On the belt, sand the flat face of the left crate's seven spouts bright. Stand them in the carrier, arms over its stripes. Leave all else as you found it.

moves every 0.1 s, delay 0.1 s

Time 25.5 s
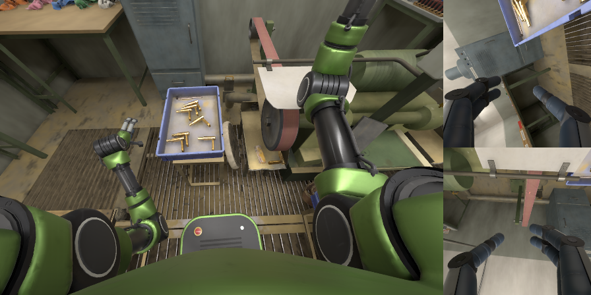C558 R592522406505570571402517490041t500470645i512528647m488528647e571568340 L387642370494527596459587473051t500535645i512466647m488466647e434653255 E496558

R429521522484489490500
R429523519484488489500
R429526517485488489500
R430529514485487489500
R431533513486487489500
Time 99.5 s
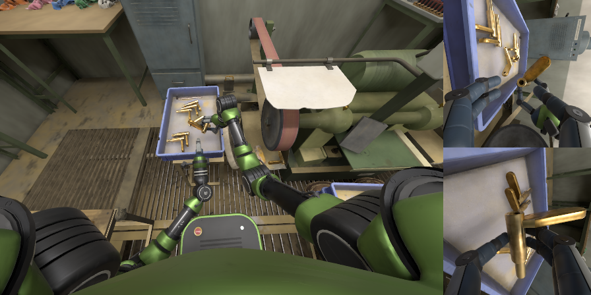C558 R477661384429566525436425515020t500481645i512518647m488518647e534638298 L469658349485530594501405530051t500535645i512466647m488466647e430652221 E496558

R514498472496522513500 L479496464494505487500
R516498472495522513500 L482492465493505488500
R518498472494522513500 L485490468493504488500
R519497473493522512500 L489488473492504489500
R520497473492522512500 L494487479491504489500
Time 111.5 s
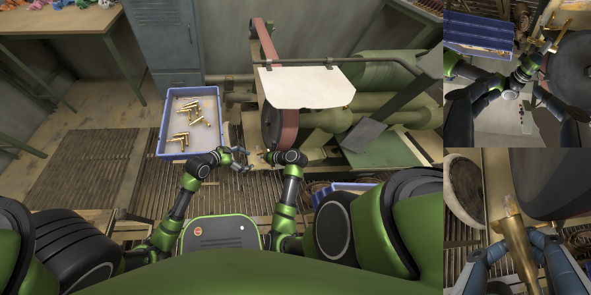C558 R566687352511584552599489496000t500499640i512501643m488502642e551655242 L528646325594535502497504600051t500535645i512466647m488466647e439655234 E496558

hold
hold
hold
hold
hold
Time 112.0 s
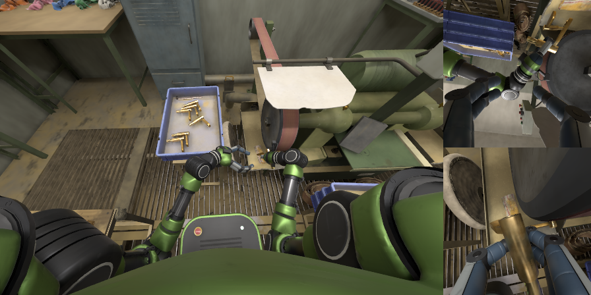C558 R566687352511584552599489496000t500499640i512501643m488502642e551655242 L528646325594535502497504600051t500535645i512466647m488466647e439655234 E496558

hold
hold
hold
hold
hold
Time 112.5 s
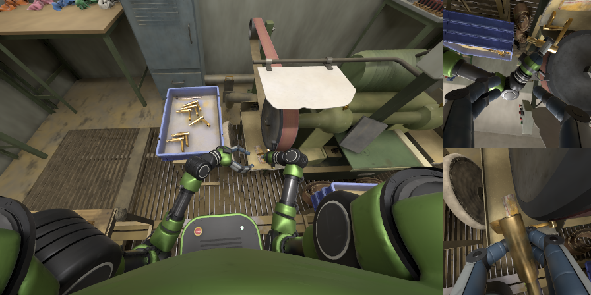C558 R566687352511584552599489496000t500499640i512501643m488502642e551655242 L528646325594535502497504600051t500535645i512466647m488466647e439655234 E496558

hold
hold
hold
hold
hold
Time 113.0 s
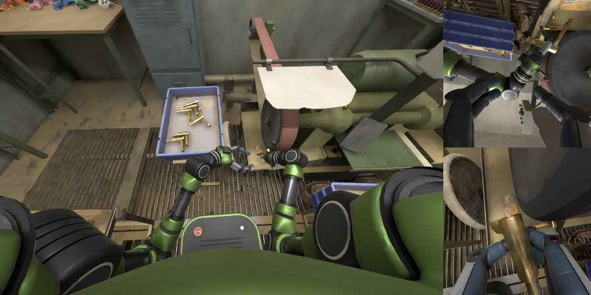C558 R566687352511584552599489496000t500499640i512501643m488502642e551655242 L528646325594535502497504600051t500535645i512466647m488466647e439655234 E496558

hold
hold
Rt500518489
hold
hold
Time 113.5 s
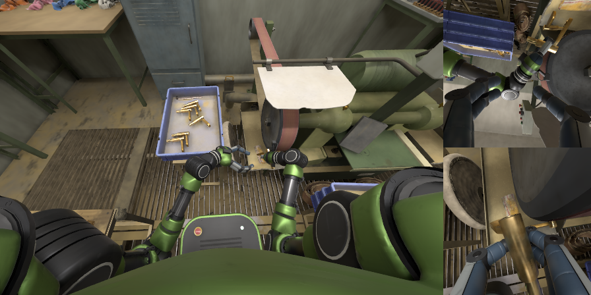C558 R566687352511584552599489496000t500499640i512501643m488501642e551655242 L528646325594535502497504600051t500535645i512466647m488466647e439655234 E496558

R489500496t500519488 L496500501500499499500
R476502492 L491500503499497499500
R460505487 L484501506498494498500
R450505484500499500500m500482489 L480502507498493497500
R449497489502495496500 L477502508498492497500
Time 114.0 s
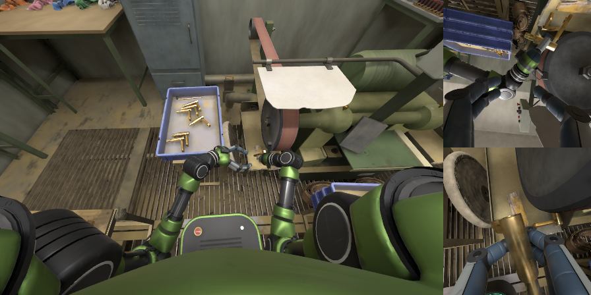C558 R559689350512584552599489496000t500499640i512501643m488502642e550654238 L525646326594534505493505600051t500535645i512466647m488466647e439654233 E496558

R453486497504490493500 L476502508497491496500
R462475506507486490500 L476502508497491497500
R468469511507484488500 L476503508497491497500
R473465514508483487500 L476502508498491497500
R475463515508482487500 L475502507498491496500
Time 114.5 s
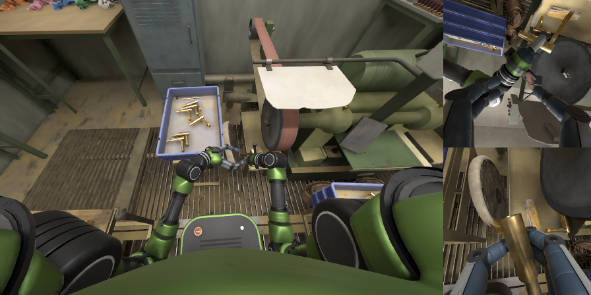C558 R543683350513580559597478508000t500499640i512501643m488501642e553654234 L517647330594530514482510598051t500535645i512466647m488466647e438654228 E496558

R476463515508482487500 L475502506498491496500
R476463514508482488500 L475501506497491496500
R476463514508483488500 L476501506497491496500
R476464514508483488500 L476501505497491496500
R476464513508483487500 L476501505498490496500
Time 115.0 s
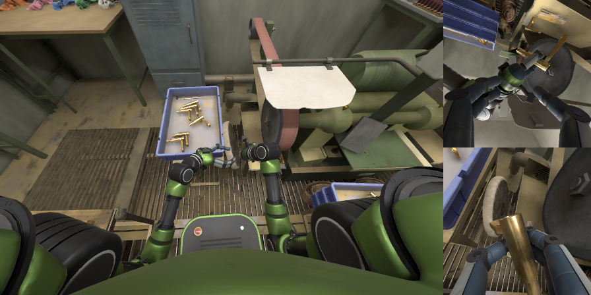C558 R534669357511571570588460527000t500499640i512501643m488501642e554655242 L507648333594526524472514595051t500535645i512466647m488466647e438653223 E496558

R475465513508482487500 L476501504498490496500
R474466512508482487500 L476500504498490497500
R473468513507482488500 L476500504498491497500
R472471513507482488500 L476500503498491497500
R471474513506481489500m500483490 L476500503498491496500
